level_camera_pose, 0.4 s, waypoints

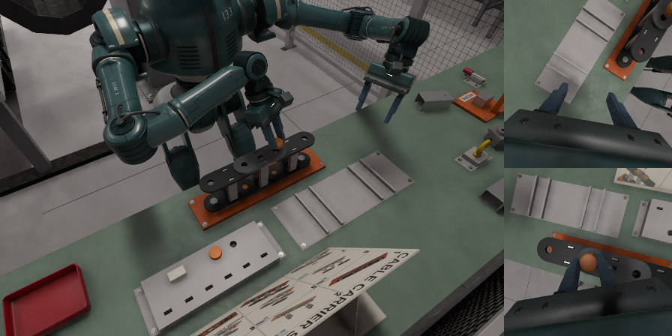R 62 583 583, 33 92 -20, -53 0 -85, 30. L 328 559 663, -24 92 -30, -78 0 63, 72. Base. Camera 746, 0 77 64, 100 1 0
R516646396533592480447500415030 L582640416476592470422500563072 B500500500

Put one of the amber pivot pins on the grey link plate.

R515647396533592480447500415020
